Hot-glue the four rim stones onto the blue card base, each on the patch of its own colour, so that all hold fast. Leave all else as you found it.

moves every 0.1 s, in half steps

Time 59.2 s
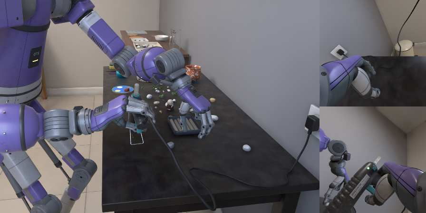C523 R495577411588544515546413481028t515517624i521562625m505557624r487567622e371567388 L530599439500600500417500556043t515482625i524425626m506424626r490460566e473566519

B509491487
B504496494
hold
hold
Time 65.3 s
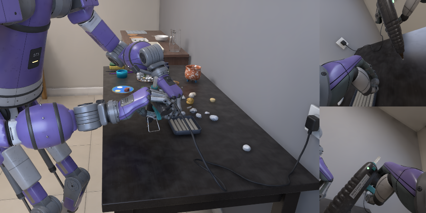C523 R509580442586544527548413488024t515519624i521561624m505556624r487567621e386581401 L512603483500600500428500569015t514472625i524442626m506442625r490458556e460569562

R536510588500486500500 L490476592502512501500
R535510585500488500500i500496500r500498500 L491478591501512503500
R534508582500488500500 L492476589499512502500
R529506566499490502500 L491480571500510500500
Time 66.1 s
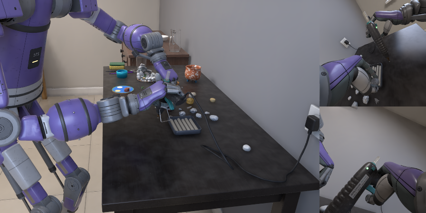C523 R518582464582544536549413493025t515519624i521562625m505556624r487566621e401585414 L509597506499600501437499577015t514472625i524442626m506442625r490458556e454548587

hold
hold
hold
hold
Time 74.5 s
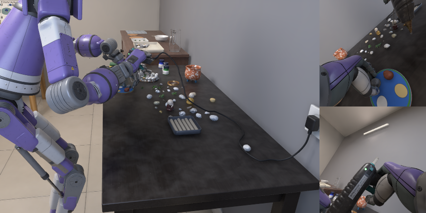C523 R485576560533543584546415525027t514518624i521561625m504557624r488563621e437573443 L467619601500600500401500510033t515479625i524431625m506432625r490458559e371570626

Lt500502500i499494500r500501506
Lt500499499i499500500r500501505
Rt502509499i500497499r500499499 L500492500t500497499i499503500r500501504
L500470500
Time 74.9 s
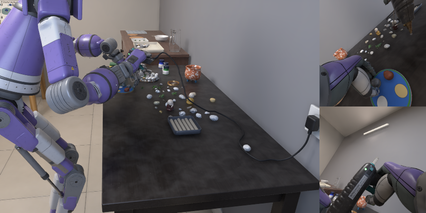C523 R485576560533543584546415525026t515518624i521561625m504557624r488562621e437573443 L467617601500600500401500510034t515478624i523429625m506430625r490459565e372570626

L507446499498498499500t500503500i500497500m500495500
L529436500498492499500i500496500r500500501
L556442502500488500500
L586462505500482500500
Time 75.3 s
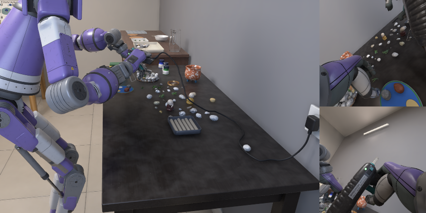C523 R485576560533543584546415525026t515518624i521561624m504557624r488562620e437573443 L475605601500600500400500504041t515481624i523425625m506425625r490459566e378570626

L602482504499478502500
L609488503500476500500
L608488504500476500500
L608488504501476498500
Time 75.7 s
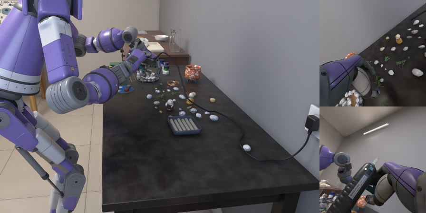C523 R485576560533543584546415525026t515518624i521561624m504557624r488562620e436573443 L497603602499600499401499487042t515481624i523425625m506425625r490459566e400572619

L612488506501476498500
L610488505501476498500
L608490506501476498500
L606490505501478498500
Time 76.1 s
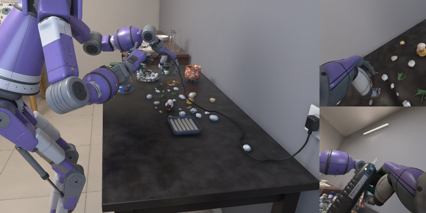C523 R485576560533543584546415525026t515518624i521561624m504557624r488562620e436573443 L520601603500600499405499470042t515481624i523425625m506425625r490459566e422567609

L598490504501480498500
L582492505501482498500
L557496505501486498500
L528498502
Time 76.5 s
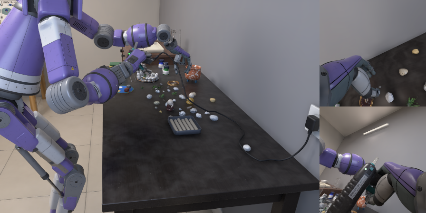C523 R486576560533543584546415525026t515518624i521561624m504557624r488562620e436573443 L535599604500600499409499460042t515481624i523425625m506425625r490459566e437557601

L508500502
hold
hold
hold
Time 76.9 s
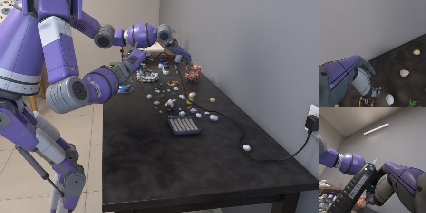C523 R485576560533543584546415525026t515518624i521561624m504557624r488562620e437573443 L536599604500600499409500459042t515481624i523425625m506425625r490459566e438556600

hold
B501499496
B503497487
B506495475
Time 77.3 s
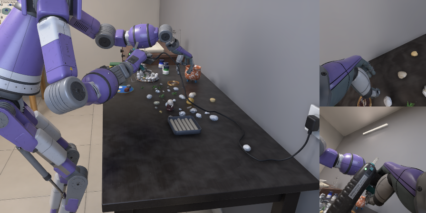C523 R487576557535543583546415524026t515518624i521561624m504557624r488562620e436573442 L538599600500600499408500462042t515481624i523425625m506425625r490459566e440556599

B509493463
B512490452
B514488443
B516486435
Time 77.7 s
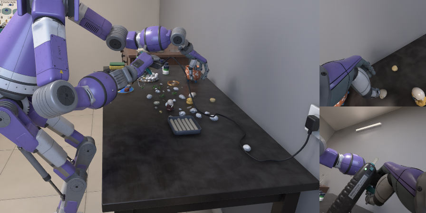C523 R497576540547543577549415517026t515518624i521561624m504557624r488562620e430573434 L554599575500600499403500476042t515481624i523425625m506425625r490459566e455556589

B517484428
B518483423
B519483419
B519483420
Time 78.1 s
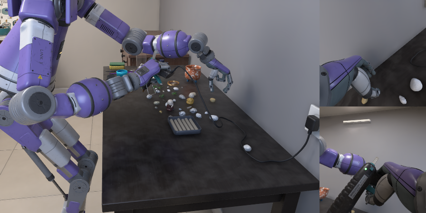C523 R508576510563543565552415506026t515518624i521561624m504557624r488562620e419573422 L571599532500600499400500498042t515481624i523425625m506425625r490459566e476556569

B519482418
B519483421
B518484428
B516486434
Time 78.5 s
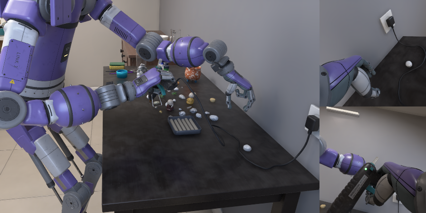C523 R511576480576543550552415494026t515518624i521561624m504557624r488562620e405573413 L578599486500600499402500520042t515481624i523425625m506425625r490459566e494556543

B514487440
B512489448
B510492460
B507494471
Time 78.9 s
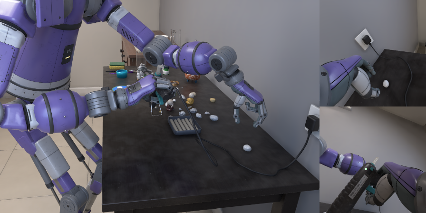C523 R510576460582543539551415487026t515518624i521561624m504557624r488562620e394573409 L577599458500600499406500533042t515481624i523425625m506425625r490459566e502556523

B504497484
hold
hold
hold
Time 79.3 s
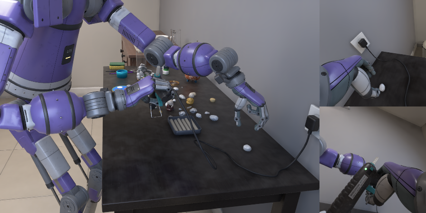C523 R509576458583543537550415486026t515518624i521561624m504557624r488562620e392573408 L576599454500600499406500535042t515481624i523425625m506425625r490459566e503556520

hold
hold
L506526501
L514554504500502500500
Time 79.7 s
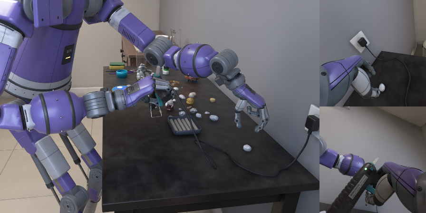C523 R509576458583543537550415486026t515518624i521561624m504557624r488562620e392573409 L577603455500600499406500535042t515481624i523425625m506425625r490459566e503556519

L516580503503504499500
L515582500
L506576501
L502554501
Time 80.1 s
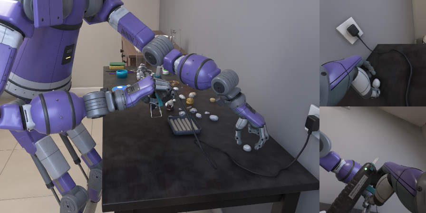C523 R509576458583543537550415486026t515518624i521561624m504557624r488562620e392573409 L579618455500600500407500537042t515481624i523425625m506425625r490459566e502554514

L500526500
L500508500
hold
Lt500496500i500502500m500503500
Lt500494500i500504500m500505500
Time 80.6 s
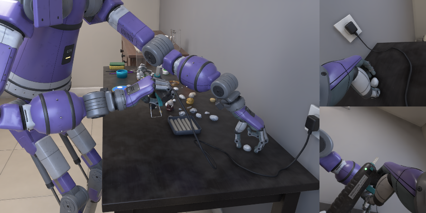C523 R509576458583543537550415486026t515518624i521561624m504557624r488562620e392573408 L579620455500600500407500537041t515481624i523425625m506426625r490459566e502554512

Li500505500
Li500504500m500505500
Lt500495500i500504500m500505500
Lt500495500i500504500m500505500
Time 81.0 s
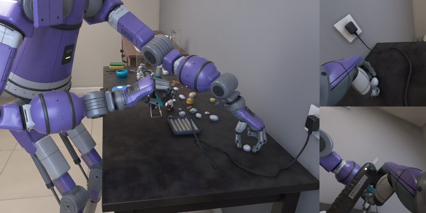C523 R509576458583543537550415486026t515518624i521561624m504557624r488562620e392573408 L579620455500600500407500537032t515478625i523431625m506432625r490459566e502554512

Lt500495500i500504500m500505500
Lt500494500i500504500m500505500
Lt500494500i500505500m500505500
Lt500493500i500505500m500505500
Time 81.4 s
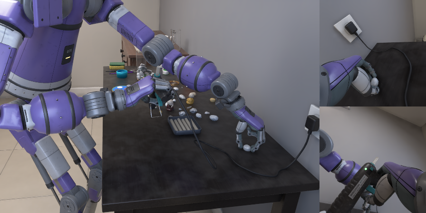C523 R509576458583543537550415486026t515518624i521561624m504557624r488562620e392573408 L579620455500600500407500537023t515475625i523436625m506438625r490459566e502553512

Lt500492499i500505500m500505500
Lt500496499i500501500m500501500
Lt501490498i500503499m500502499r500500499
Lt501485496i499505498m500504497r500500497
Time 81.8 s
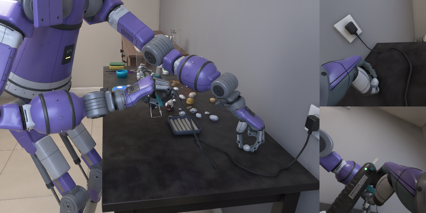C523 R509576458583543537550415486026t515518624i521561624m504557624r488562620e392573408 L579620455500600500407500537020t515474625i524438626m506440626r490459566e502553512

Lt502481495i499507498m500506497
Lt502483495m500506497r500500497
Lt502483495i499508497m500507497r500500497
hold
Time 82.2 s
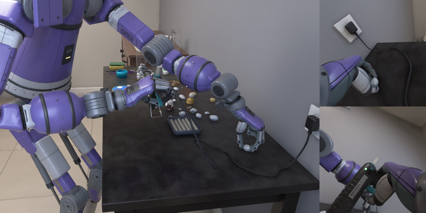C523 R509576458583543537550415486026t515518624i521561624m504557624r488562620e392573408 L579620455500600500407500537018t515472624i524438626m506441625r490459562e502554512

Lt502484496r500500497
Rt501510499 L499500502
Rt501512498i500496499 L501478503r500499497
Rt501513498m500499499 L499454506500502500500e508510535
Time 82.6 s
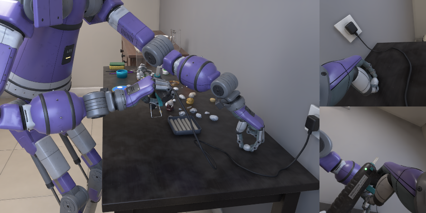C523 R509577458583543537550415486026t515518624i521561624m504557624r488562620e392573408 L579619455500600500407500537018t515472625i524438625m506441625r490459559e502554514

L489444524500514500500
L474452547500526500500r500499498
L465468565499534502500
R503498504 L462476573499538502500
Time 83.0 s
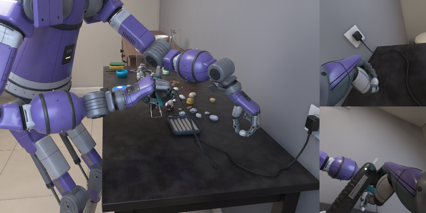C523 R509576458583543537550415486024t515520623i521561624m504556623r488562620e392573408 L575609463501600500414500551018t515472625i524438625m506441625r490458556e503561530

R517498521 L459482574499538502500
R533498542 L459484574500540500500
R552496564501500498500 L462486573499540502500
R565494579502498496500 L461484574501540503500
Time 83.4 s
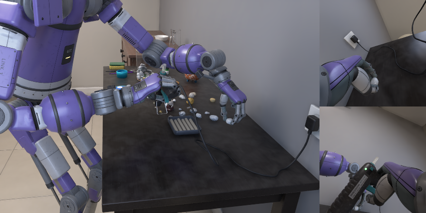C523 R516576466583542537550414486024t515520623i521561624m504556623r488562620e398580417 L566605478501600500431501573018t515472625i524438625m506441625r490458556e500565551

R568494585 L461484574499538502500
R566494581501498498500e581524553 L461484574499538502500
R553494567e568514543 L462484573499538502500
R539496549e551508533 L463482573500540500500
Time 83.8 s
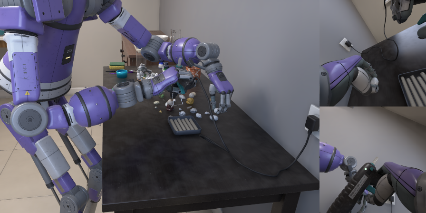C523 R530574482583540538548413486024t515520623i521561624m504556623r488562620e414585430 L558602493500600500453500588018t515472625i524438625m506441625r490458556e497563568

R520498527500500500500e525504516 L462482573500540500500
Re511500505 L461484574501540503500
Rt503511499 L462484573501538503500
L464482572499538502500
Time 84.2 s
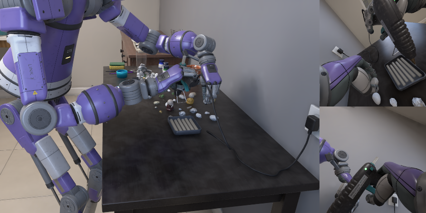C523 R532574486583540538548413486024t515520623i521561624m504556623r488562620e417586432 L550598508500600500480500598018t515472625i524438625m506441625r490458556e494557581

L464484572499538502500
L468486564500534500500
L471488557500528500500
L478490543499522502500
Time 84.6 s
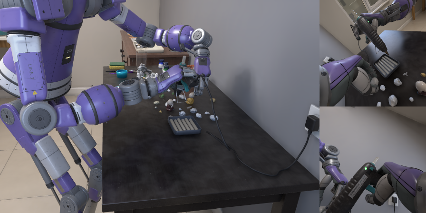C523 R532574486583540538548413486024t516520624i521561624m504556623r488562620e417586432 L543595522501600500504500600018t515472625i524438625m506441625r490458556e490552591

L486494525501514503500
Lt503484496i498509498r500499500
hold
hold
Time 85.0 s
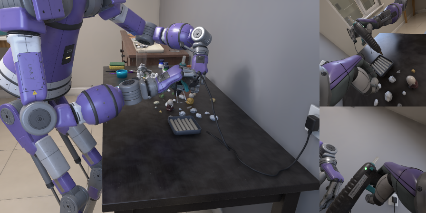C523 R532574486583540538548413486024t516520624i521561624m504556623r488562620e417586432 L541595525500600500511500599018t515472625i524438626m506441625r490457556e489551593

Rt501511499r500499500 B498502503
B491506511
Lt502489497i498508497m500505498 B482512524
R496498505 B473518536
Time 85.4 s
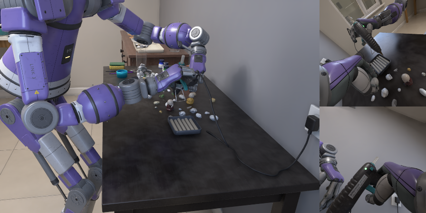C523 R531575492582540541549414487024t515520624i521561624m504556623r488562620e417586436 L538595532499600500507500600018t516472625i524438626m506441625r490457556e484551598

B464524547
Li499507498 B457528555
B452531562
B449532565
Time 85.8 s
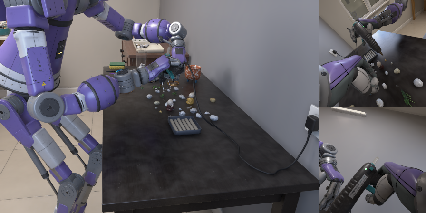C523 R521574522576540551550413494024t515520624i521561624m504556623r488562620e415586453 L523595562499600500494500600018t516473625i524438625m506441625r490457556e456551625

B448532567
B449531567
B452530563
B455528559
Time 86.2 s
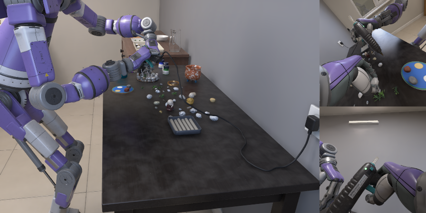C523 R495574567563540567550413505024t515520624i521561624m504556623r488562620e409586475 L489595607500600500472500596018t516472625i524438626m506441625r490457556e416551651

B463524548
B470520539
B479514528
B488508516
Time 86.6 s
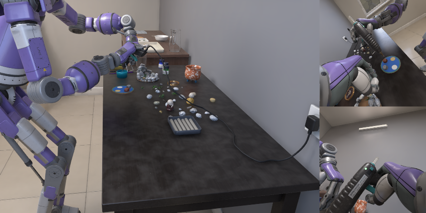C523 R477574589555540573549413511024t515520624i521561624m504556623r488562620e403586487 L467595628500600500461500592018t516472625i524438626m506441625r490457556e389551662

R504500497500498500500
hold
Lt500488497
hold
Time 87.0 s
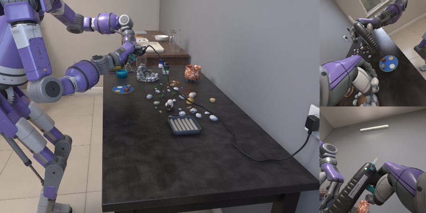C523 R477574590554540574548413511024t515520624i521561624m504556623r488562620e403586487 L466595629500600500461500592018t516472625i524438626m506441625r490457556e387551663

hold
hold
L500500500
hold
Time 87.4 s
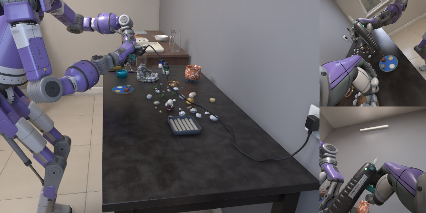C523 R476574591554540574548413511024t515520624i521561624m504556623r488562620e402586487 L465595629500600500461500592018t515472625i524438626m506441625r490457556e387551663

hold
hold
hold
Rt500511498
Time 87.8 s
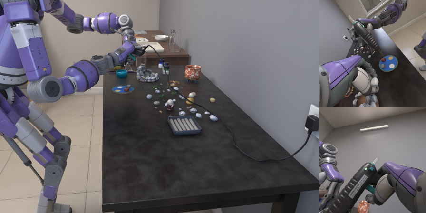C523 R476574591554540574548413511024t515520624i521561624m504556623r488562620e402586488 L465595629500600500461500592018t515472625i524438626m506441625r490457556e387551663

hold
Rt501513498i500495499r500499500
R498516499t502522495i499490497m500497499r500497499
R496540498t503528492i499486496m500495498r500496499
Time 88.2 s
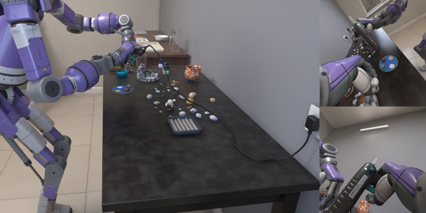C523 R476575591554540574548413511022t515521623i521561624m504555623r488562620e402586488 L465595629500600500460500592018t515472625i524438626m506441625r490457556e387551663

R494566499
R493578497498498499500t503528492i500486496m500496499
R494570495i500486496r500497499
R495554496r500497499
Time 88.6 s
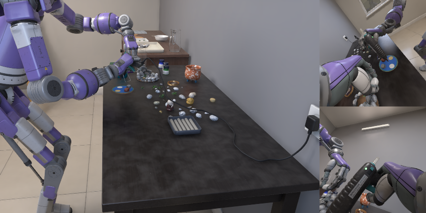C523 R475588590554540575548413512017t515523623i521559624m504551622r488560620e405585485 L465595629500600500460500592018t515472625i524438626m506441625r490457556e387551663

R496532500
R498514499
hold
hold
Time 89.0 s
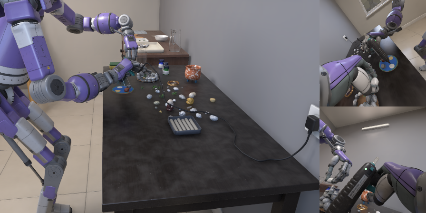C523 R474594590553540575548413512015t515524623i522558624m504550622r488559619e406584485 L465595629500600500461500592018t515472625i524438626m506441625r490457556e387551663

R500498500
hold
hold
hold
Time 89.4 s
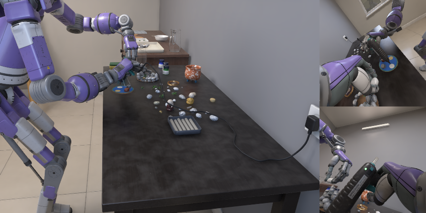C523 R475594590553540575548413512014t514525622i522557623m504550622r488558619e406584485 L465595629500600500460500592018t515472625i524438626m506441625r490457556e387551663

hold
Rm500498499r500498500 Lt502488497i498508497
hold
hold
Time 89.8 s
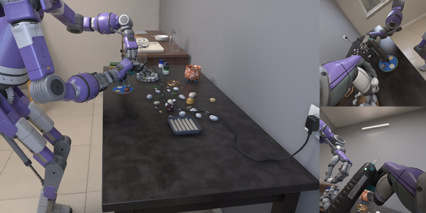C523 R475594590553540575548413512013t514526622i522557623m504549621r488558619e406584485 L465595629500600500460500592018t515472625i524438625m506441625r490457556e387551663

hold
Rt504524493r501497499
Rt504521495i499493498m501500500 Lt502489498m500504499
Rt504516497i499496500m500501501r500499500 Li499507498m500503499
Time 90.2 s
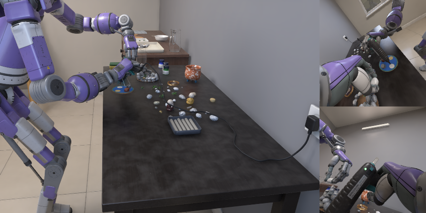C523 R474594590553540575548413512012t515526622i522557623m505549621r488557619e406584485 L465595629500600500461500592018t516473625i524438625m506441625r490457556e387551663

Rt503512498i499497500m500502501 Lt501490498
Rt502510499i499497500m499503501r500501501
R500496500t502508499m500504502 Li499506498
R500476500t501509499i500496499
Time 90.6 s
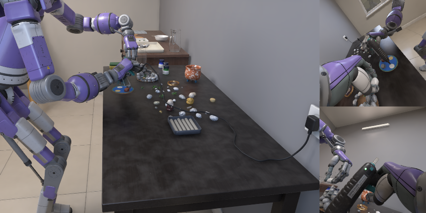C523 R475594590553540575548413512020t515522623i521561625m504552623r488558620e406584485 L465595629500600500461500592018t516473625i524438625m507441625r490457556e387551663

R498454495t501509499 L499502497
R487442472r500501500 L493508481t501491498r500501501
R476446442t502510499 L486518463
R467458419i499497499m500501500 L479530442
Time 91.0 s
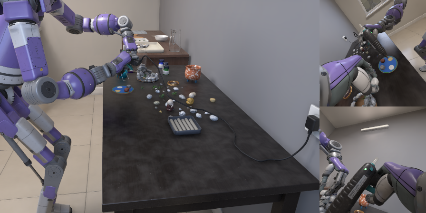C523 R473585586553540575548413512023t515519624i521560625m505554624r488559620e399585480 L464596627500600500461500592019t516473625i524438625m507441625r490457557e386552663

R463470410t502510499 L474538428
R461476404t501510499 L472544418
R465478411 L473544421
R470482427i500496500r500501500 L474550428
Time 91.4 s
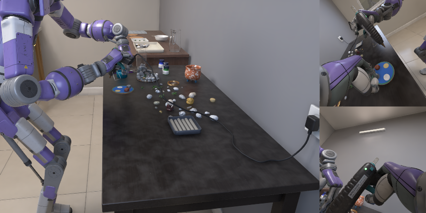C523 R464578565553540575548413513024t516519624i521561625m505555624r488560620e393577461 L458605610499600500461500592019t516473625i524438625m507441625r490458557e384558659

R479486446 L478554443
R489492471 L488550468499498497500
Rt501510499 L496544489
R500500500 L500534500500500500500
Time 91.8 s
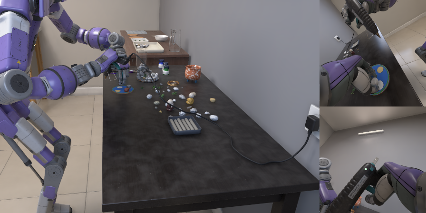C523 R462576558553540575548413512025t515518624i521562626m505555624r488561620e391571453 L456615602501600500460500592019t516473625i524438625m507441625r490458557e382563655

L498526499
L500514500
hold
Lt501489498
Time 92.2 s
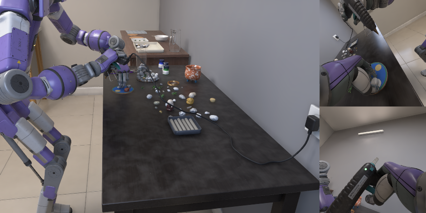C523 R461576558553540575548413512025t515518624i521562626m505555624r488561620e391571453 L456619602500600500460500592019t516473625i524438625m507441625r490458557e382564654

Lt501488497
Lt501487497i498507498m500504498r500499499
Lt501491498i499505499m500503499
Lt500497500i500502500m500501500r500500499
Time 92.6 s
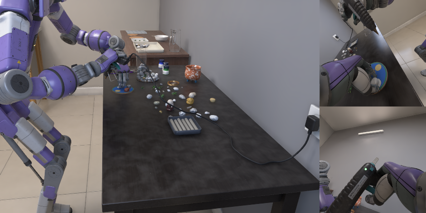C523 R462576558553540575548413512025t515518624i521562626m505555624r488561620e391571453 L456619602500600500460500592019t516473625i524438625m507441625r490457556e382564654

L500500500t500501500i501500500m500499500r500501501
Lt500502500i500499500m500499500
Lt500502500i500498500m500498500
Lt500503500i499497500m500497500
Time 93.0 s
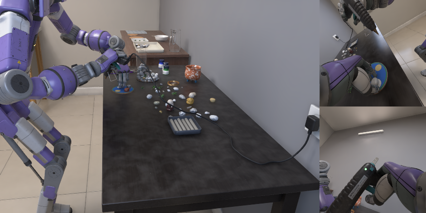C523 R462576558553540575548413512025t515518624i521562626m505555624r488561620e391571453 L456619602500600500460500592022t516474625i525436626m507439626r490458557e382564654

Lt500506500i499494500m500492500r500500501
Lt500507500i499494500m500491500r500501505
Lt499506500r500502506
Rr500501500 Lt499499500r500501506
